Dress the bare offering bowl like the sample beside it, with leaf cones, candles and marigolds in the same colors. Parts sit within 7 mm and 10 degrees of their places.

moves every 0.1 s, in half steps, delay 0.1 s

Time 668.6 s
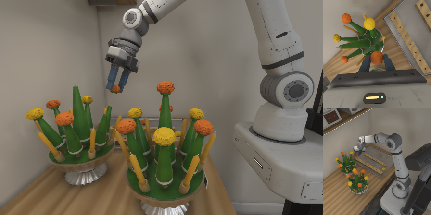C515 R461524388467593482546532583038e564427389

hold
hold
hold
R497510497
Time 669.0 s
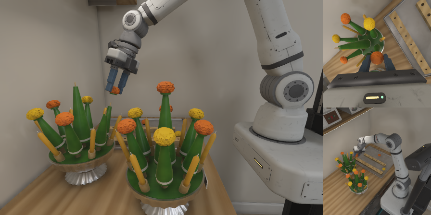C515 R461524388467593482546532583038e563428389

R496522492
R494526492
R494522494
R495518496
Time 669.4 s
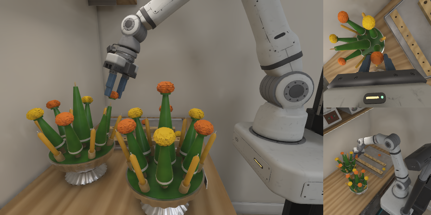C515 R460529387467593482546532583038e561428389

R495518496
R495516496
R497514497
R497510497
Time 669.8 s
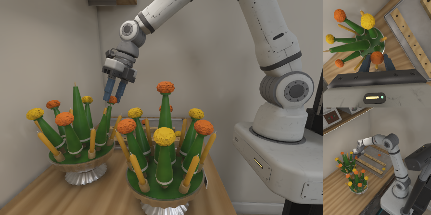C515 R459533386467593482546532583038e558430389

R499506497
hold
hold
hold
R500500500500500500516
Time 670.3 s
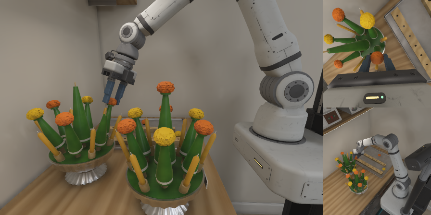C515 R459534385467593482546532583038e557430389

hold
hold
hold
hold
hold
